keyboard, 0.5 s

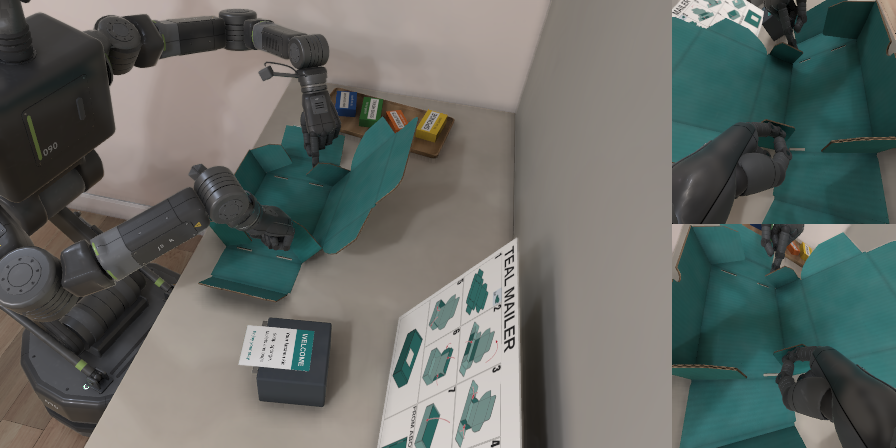R -104 810 723, -8 99 -7, 75 11 66, 0, tips 33 78 94, 28 109 122, 6 40 64, -10 38 58, -22 38 55. L -21 810 1044, -3 99 10, -33 -10 94, 0, tips 32 -78 95, 29 -109 122, 5 -40 64, -10 -38 59, -22 -37 54. Base. Camera 1674, 3 71 70, 100 -4 0

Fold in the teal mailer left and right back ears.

R> d36 f18 w28 L> d17 f18 s42 q1 index 0 1 0
